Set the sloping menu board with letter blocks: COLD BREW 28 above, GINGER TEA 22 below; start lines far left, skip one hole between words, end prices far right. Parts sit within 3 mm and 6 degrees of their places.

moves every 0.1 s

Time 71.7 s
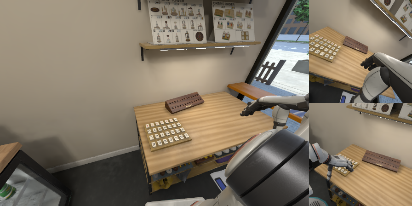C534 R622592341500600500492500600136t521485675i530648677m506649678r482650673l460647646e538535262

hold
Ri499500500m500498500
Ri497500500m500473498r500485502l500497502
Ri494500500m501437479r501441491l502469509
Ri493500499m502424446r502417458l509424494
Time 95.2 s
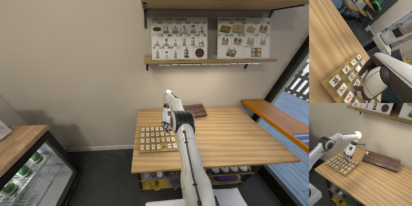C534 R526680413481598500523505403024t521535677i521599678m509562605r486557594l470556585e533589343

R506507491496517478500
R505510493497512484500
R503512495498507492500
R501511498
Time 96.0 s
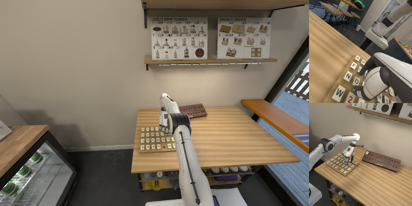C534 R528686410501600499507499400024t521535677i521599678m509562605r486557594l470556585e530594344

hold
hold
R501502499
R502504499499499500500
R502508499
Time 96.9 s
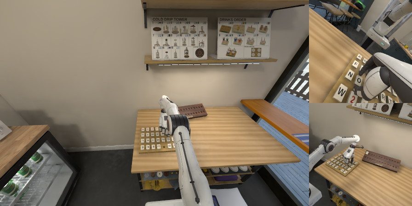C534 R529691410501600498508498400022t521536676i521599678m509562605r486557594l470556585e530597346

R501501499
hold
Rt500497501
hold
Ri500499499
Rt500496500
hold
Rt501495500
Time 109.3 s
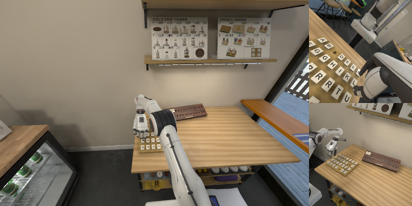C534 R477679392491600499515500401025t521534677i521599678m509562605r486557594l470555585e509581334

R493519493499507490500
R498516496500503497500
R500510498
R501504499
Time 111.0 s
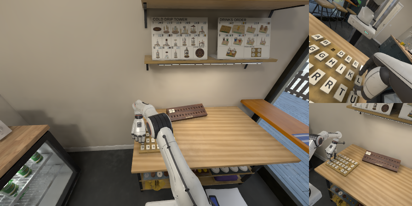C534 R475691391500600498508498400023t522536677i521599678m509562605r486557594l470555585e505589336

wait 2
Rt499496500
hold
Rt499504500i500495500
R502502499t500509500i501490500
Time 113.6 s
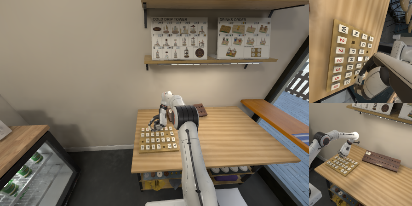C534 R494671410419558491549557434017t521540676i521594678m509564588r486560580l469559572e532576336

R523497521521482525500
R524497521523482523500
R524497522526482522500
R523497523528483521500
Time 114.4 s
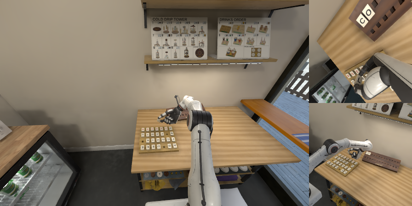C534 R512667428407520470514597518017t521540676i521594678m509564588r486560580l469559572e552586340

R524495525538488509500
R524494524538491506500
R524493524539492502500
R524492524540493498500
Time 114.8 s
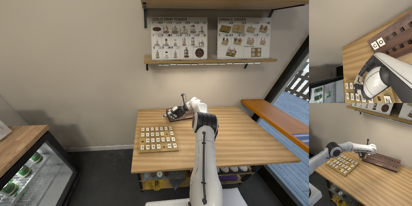C534 R525665440411532466495566575017t521540676i521594678m509564588r486560580l469559572e559590340

R524492524539495495500
R524492523539497491500
R523493522538498487500
R522493521536499484500
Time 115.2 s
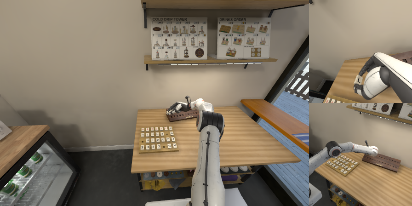C534 R534664450419555482494522597017t521540676i521594678m509564588r486560580l469559572e562586337

R522494521534500480500
R522495521531501477500
R520497520528502474500
R519499520524503471500
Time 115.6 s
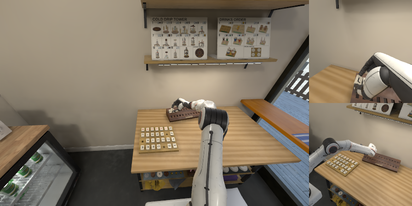C534 R546664462442580514491476597017t521540676i521594678m509564588r486560580l469559572e561577333

R517501521520504470500
R516505521517504469500
R512511517512503474500
R508517511507502481500
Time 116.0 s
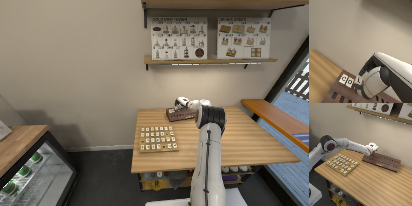C534 R557668473483591539479458588017t521540676i521594678m509564588r486560580l469559572e557574332

R503519507503502489500
R499515505501501495500
R498508504
hold
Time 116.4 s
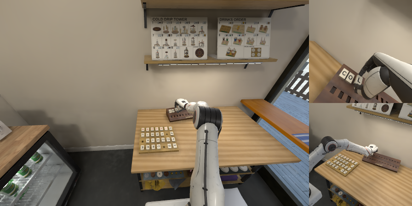C534 R558674475490591540477459588017t521540676i521594678m509564588r486560580l469559572e556577334

hold
R498498499501501500500
hold
R499499499
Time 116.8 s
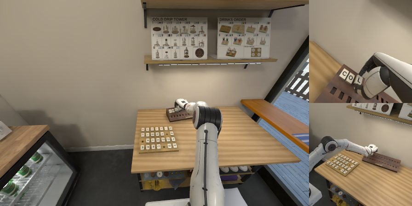C534 R557674475490591541478458588017t521540676i521594678m509564588r486560580l469559572e555577334

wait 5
R500502499
R500505500501500500500
R499507502
R499506502
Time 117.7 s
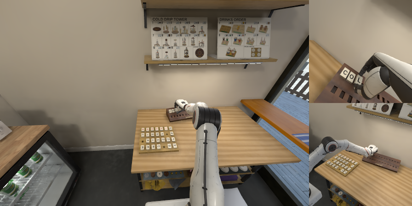C534 R557676476490590541478457588017t521540676i521594678m509564588r486560580l469559572e555578335

R499505502
R500503501
R500501500
hold
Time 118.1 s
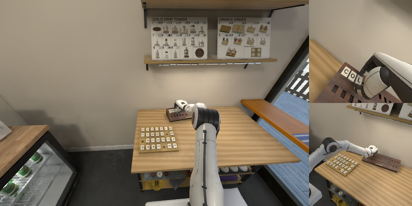C534 R557678477490590542478457588017t521540676i521594678m509564588r486560580l469559572e555580336

R500499499
hold
Rt500509498i501491498r500501499
Rt500503499i501497499
Rt500499500i500501500r500499500
Rt500499500i500501500r500499500
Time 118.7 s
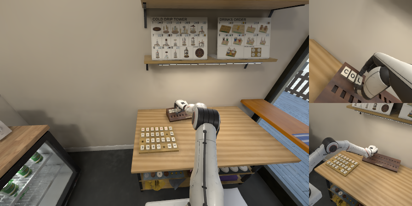C534 R557679477490590542478457588019t521539676i521596678m509564588r486560579l469559572e555580336

Rt500498500i500502500
Rt500498500i500502500
Rt500496500i500504500
Rt500496500i500502500m500499504r500499502l500499502
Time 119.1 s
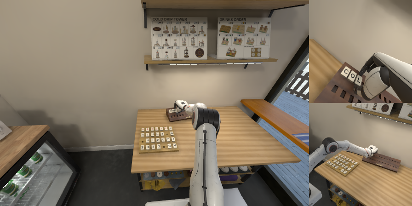C534 R557679477490590542478457588023t521537676i521599678m509564588r486560580l469559572e555580336

Ri500501500m500499508r500499505l501497507
Rt500498500m500499508r500499505l501498505
R500498499m499500509r500499509l501497505
R500494497m499500503l501499506
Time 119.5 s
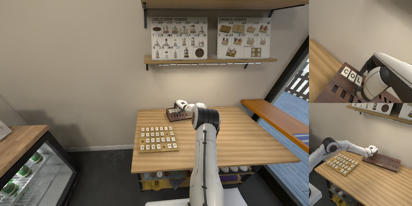C534 R557678477490590542478457588026t521533676i521600678m509562598r486558587l469556578e555580336

R500488494500500501500m500500503r500499506
R501479490499499503500m500500503r500500503l500501504
R500475487498499507500r500500502l500500502
R497481481493500516500m500500503
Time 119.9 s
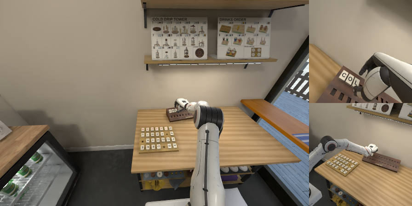C534 R557672474487590541479457588026t521533676i521600678m509562602r486557593l469556584e556574332

R494490476488500525500m500500503r500500501
R492497473483500529500
R491500472479500531500m500500502
R489502472476501531500
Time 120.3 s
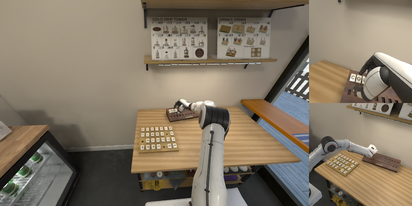C534 R551668462449584520495474596026t521533676i521600678m509562605r486557594l469555585e561575331

R489504471473502529500
R488505471469503526500
R488506471466504522500
R487506471464506519500
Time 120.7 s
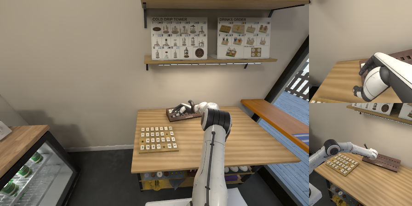C534 R544669448421560492504519598026t521533676i521600678m509562605r486557594l469555585e565580333

R486506470463508516500
R485506469461509513500
R485506469461510509500
R485506470461511504500
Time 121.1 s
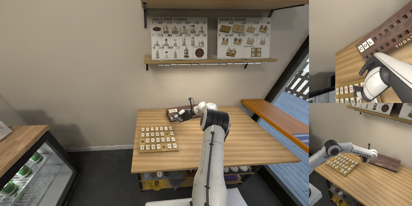C534 R538670434408534479509570571026t521533676i521600678m509562605r486557594l469555585e564580333

R485505468460512501500
R485504468462513497500
R485504468462514494500
R484503469463515491500
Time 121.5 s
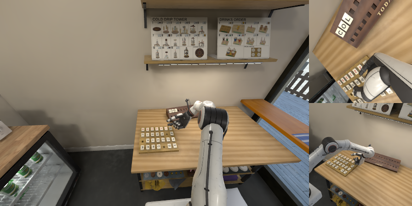C534 R531671421404525484522596518026t521533676i521600678m509562605r486557594l469555585e559575332

R484503469465516488500
R484501470468517485500
R484501470470517483500
R484501471471518480500
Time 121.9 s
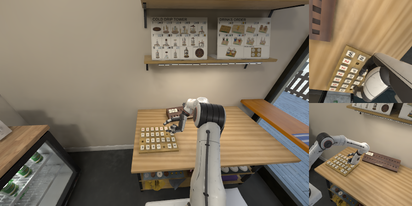C534 R526673410407537495537588469026t521533676i521600678m509562605r486557594l469555585e552568328

R484501472473518479500
R483500473476518477500
R483501474478519476500
R482501474480519475500
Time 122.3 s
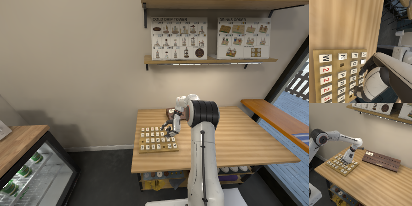C534 R519675397427569503544549425026t521533676i521600678m509562605r486557594l469555585e542563325

R482502474482520473500
R482503475485520472500
R481504476487520471500
R481506476489519471500
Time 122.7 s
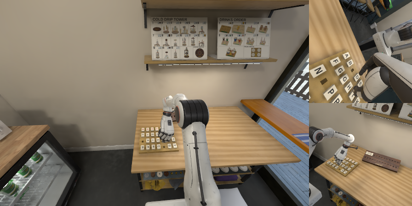C534 R514678387464593502530514406026t521533676i521600678m509562605r486557594l469555585e531561324

R483508478492518473500
R487510483495514478500
R490512487497511484500
R495514493498506492500
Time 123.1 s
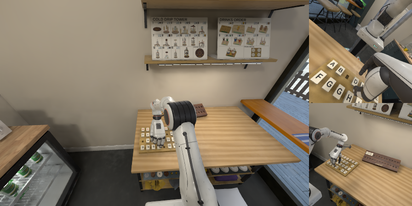C534 R510682379498600499510499400026t521533676i521600678m509562605r486557594l469555585e523564326

R499512497
R501507499
R501502499
hold
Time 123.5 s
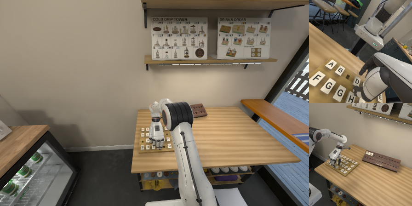C534 R509686378500600498508498400026t521533676i521600678m509562605r486557594l469555585e522567327

hold
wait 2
R502499500
hold
hold
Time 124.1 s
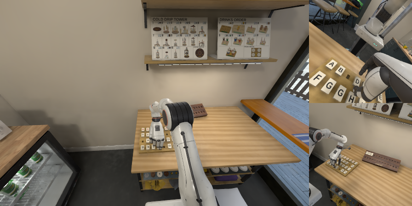C534 R510686379500600498508498400026t521533676i521600678m509562605r486557594l469555585e522566327

hold
R500501498500500499500t500501500i500498500
R500504497t501505499i501495499m500500498r500500498l501500498
R500508498t500501500i500499500m499500500r499500500l501500500
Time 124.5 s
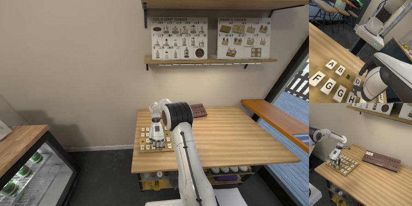C534 R509688378501600498508498400022t521536676i522597678m509562604r486557593l470555584e522567328

R501511499t500504500i500496500m500500499r500500499l500500499
R501510499t500499500i500501500m500500501r500500501l500500501
R500507499t500498500i499501500
R500503499
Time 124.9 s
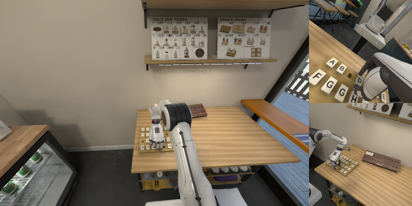C534 R509691378501600498508498400021t522537676i522598678m509562605r486557593l470555584e521569329

Rt499497501
Rt499497501
Rt499496502
Rt500499501i500499500
Rt500505500i500493500
Rt499503500i500489500
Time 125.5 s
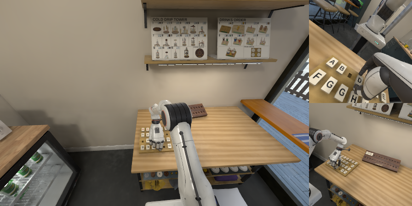C534 R509691378501600499508499400020t522538676i522597678m509562605r486557594l470555584e521568329

Rt499504500i500494500
Rt500502500i500498499
Rt500507499i501494498m500500498r500500498l501500498
Rt501511497i502489497m500499495r500500496l501501496
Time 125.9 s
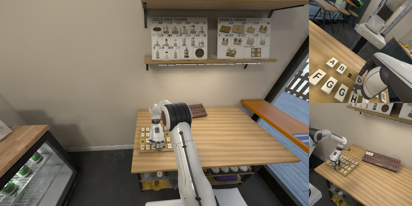C534 R509691378501600498508498400018t522539677i521595678m509562605r486557593l470555584e521569329

Rt501512497i502487497r500500496
R501502499i502486497m500500495r500500496l501501496
R501500499m500500495r500500496l501501497
R501498499r500501496l501501497
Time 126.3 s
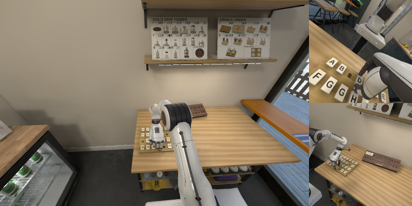C534 R509691378501600498508498400016t522540676i522594678m509561597r486557587l470557578e521569329

R501493499m500500496r500501496l500501497
R501487499m500500496r500501496l500501497
R502478501501498503500
R505473504501496507500m500501496r499501497l500501497
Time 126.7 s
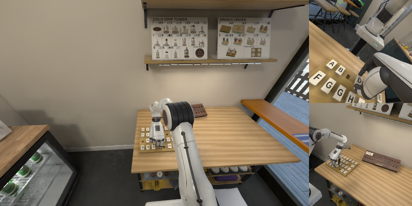C534 R510684379497600499510499401016t522540676i522594678m509561593r486558583l470558575e522566327

R511477510502490515500
R517486517504485523500t501512497m500502498r499502498
R521491521507482527500
R522493522510480528500
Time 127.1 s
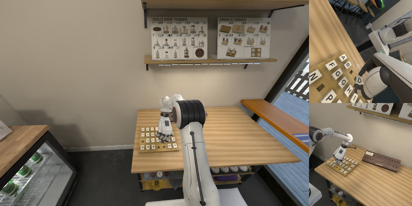C534 R515678387462593502531514406017t522540676i522594678m509563590r486560580l469559573e531562325

R520495523512479527500m500501499r500502499
R519496524514479527500
R520497525517479526500
R520497524519480525500
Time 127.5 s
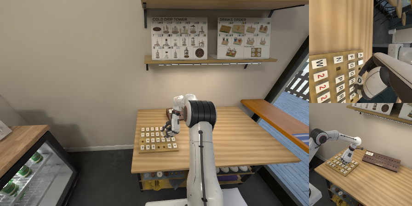C534 R521675398427569501546549426018t522540676i522594678m509564589r486561580l469559573e541563326

R519498525521480523500
R518498526523480521500
R518498527526480520500
R518498527528481518500
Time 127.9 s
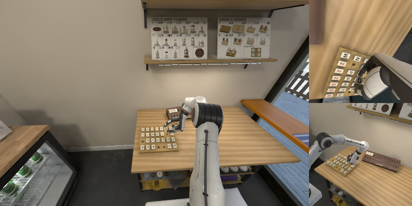C534 R528673410409542494541584464018t522540676i522594678m509564589r486561580l469559573e551569330

R518497529530481516500
R517497529531482514500
R516496530533482511500
R517496531536483508500
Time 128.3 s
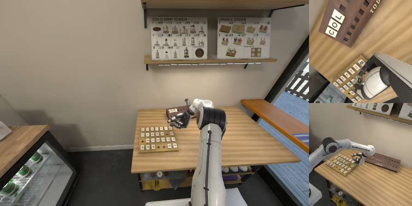C534 R535672422406528481525595518018t522540676i522594678m509564589r486561580l469559573e559577333

R516495530536485506500
R517494531538485503500
R517493531539487499500
R516492531539488496500
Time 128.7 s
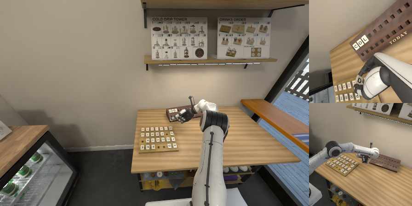C534 R543670436411538475510570571018t522540676i522594678m509564589r486561580l469559573e565583335

R516492530539489492500
R515493530538491489500
R515492530537492486500
R515492529536494482500
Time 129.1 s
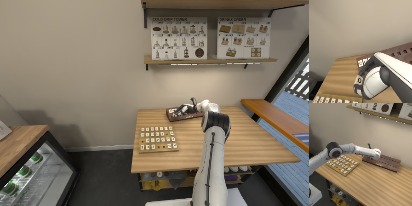C534 R551669450423563489502520598018t522540676i522594678m509564589r486561580l469559573e567585335

R514492528534495479500
R513494527531496476500
R511496527528498474500
R511497526525499472500
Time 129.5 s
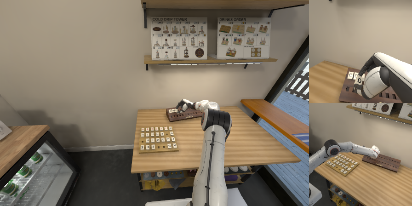C534 R558668462447583515495479598018t522540676i522594678m509564589r486561580l469559573e565580333

R509499525521499471500
R508502524518500472500
R505507518512501478500
R503510513508501484500
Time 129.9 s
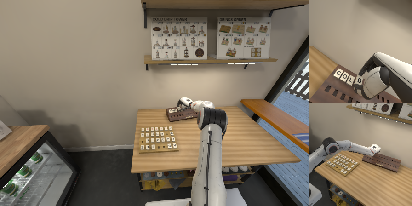C534 R564670474481591537480459589018t522540676i522594678m509564589r486561580l469559573e560578333

R500511509505501491500
R497511505
R497506502
hold
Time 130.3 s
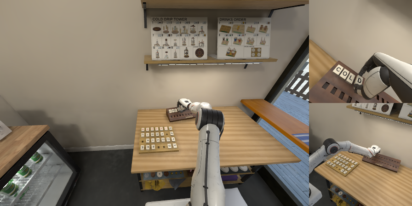C534 R565674477489590541478457588018t522540676i522594678m509564589r486561580l469559573e559580335

R499498499
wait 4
R499498499
hold
R499499499
hold
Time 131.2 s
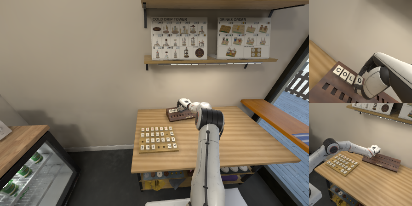C534 R564674477489590541478457588018t522540676i522594678m509564589r486561580l469559573e559580335

hold
hold
Rt502512497i501488497
hold
hold
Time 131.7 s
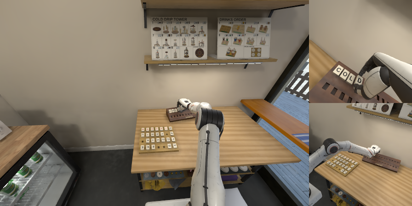C534 R564674477489590541478457588018t523540676i521594678m509564589r486561580l469559573e559580335

R500501500500500499500
R500504500
R499507501
R499507502
